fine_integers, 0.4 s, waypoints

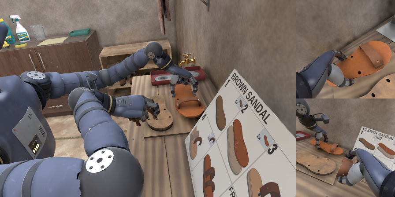R 455 58 122, 33 37 -87, 95 -11 31, 61, tips 15 9 124, 24 85 125, 6 85 125, -10 43 55, -22 42 50. L 643 244 73, 0 -11 -99, -99 10 -1, 71, tips 15 -6 125, 23 -92 126, 6 -93 125, -10 -42 57, -21 -41 52. Camera 441 -524 518, 5 87 -50, 98 -13 -12
45525,5788,12243,-21688,-20664,-7857,6093,1468,912,12435,2400,8470,12537,607,8542,12542,-997,4328,5547,-2197,4220,5048,64290,24431,7261,20531,-22799,1258,7128,1529,-636,12472,2321,-9244,12551,590,-9285,12516,-1023,-4155,5688,-2146,-4090,5158

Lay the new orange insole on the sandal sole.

45486,5800,12266,-21634,-20614,-7781,4630,1774,4701,11640,2254,6483,12251,630,6742,12129,-1010,4355,5537,-2157,4219,5041,56598,25226,7199,20604,-22872,1031,5643,1628,-4036,11871,2242,-7519,12547,618,-7461,12317,-952,-4102,5704,-2139,-4179,5065
